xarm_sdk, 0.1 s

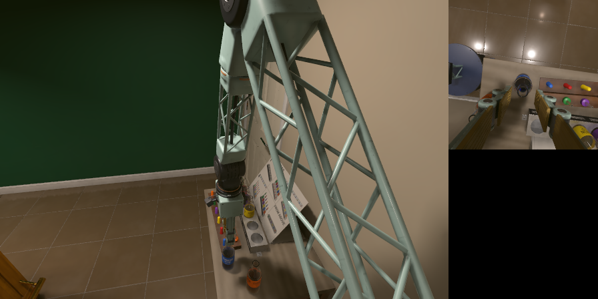R 616 87 224, 0 0 -100, 100 0 0, 50. Base. Camera 69 195 967, 84 -14 -52, -16 -99 0
arm.set_servo_cartesian([616.3, 87.2, 224.1, -179.9, 0.1, 90.0])
arm.set_gripper_position(243)
base.move(0.0, 0.0, 0.0)

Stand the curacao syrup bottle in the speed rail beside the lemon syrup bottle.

arm.set_servo_cartesian([616.1, 86.2, 207.6, -180.0, 0.1, 90.0])
base.move(0.0, -0.1, 0.0)
